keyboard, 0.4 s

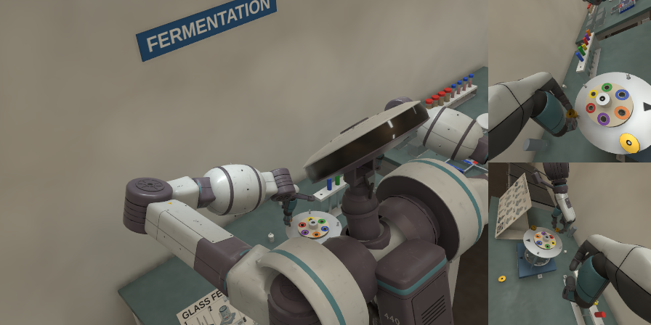R 288 1049 1445, 0 100 0, -100 0 7, 6, tips 24 39 133, 26 77 135, 8 54 93. L 16 1143 1358, -12 99 3, -21 0 -98, 9, tips 22 -37 153, 23 -78 155, 8 -55 79. Base. Camera 1378, -7 55 83, 99 12 0

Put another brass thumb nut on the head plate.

L> d2 f7 w1 x9
